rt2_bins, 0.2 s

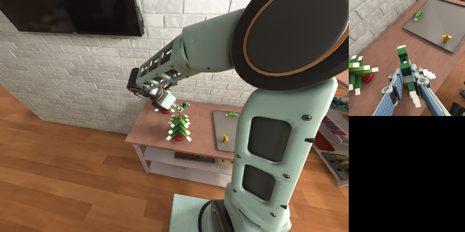R 463 199 281, 49 -40 -77, -63 -78 0, 20. Base. Camera 0 147 687, 70 11 -71, 15 -99 0

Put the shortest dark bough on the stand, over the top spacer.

0 124 136 125 128 128 128 254 128 128 128
